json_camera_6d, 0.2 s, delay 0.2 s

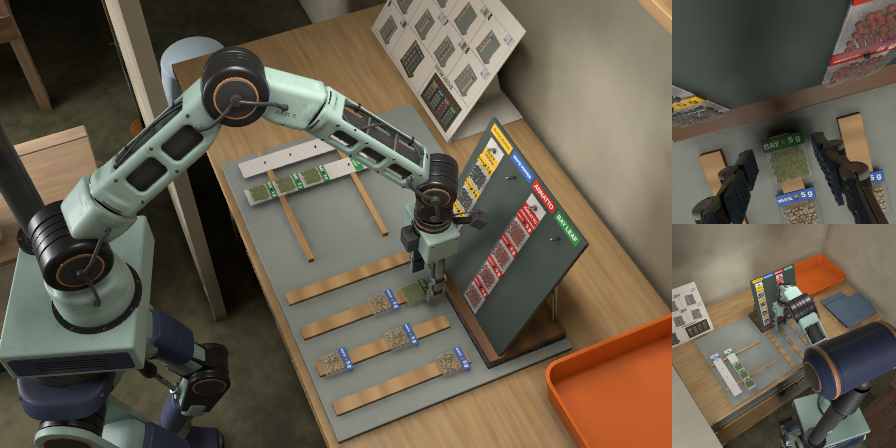R 167 99 1464, 3 59 80, 37 74 -56, 57. Base. Camera 1303, -3 -60 -80
{"arm": {"position": [0.167, 0.099, 1.464], "rotation": [0.929, -0.312, 0.199, 0.369, 0.742, -0.560], "gripper": 0.057}, "base": [0.000, 0.000, 0.000]}

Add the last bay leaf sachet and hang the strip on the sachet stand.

{"arm": {"position": [0.167, 0.102, 1.469], "rotation": [0.929, -0.313, 0.196, 0.369, 0.740, -0.563], "gripper": 0.057}, "base": [0.000, 0.000, 0.000]}
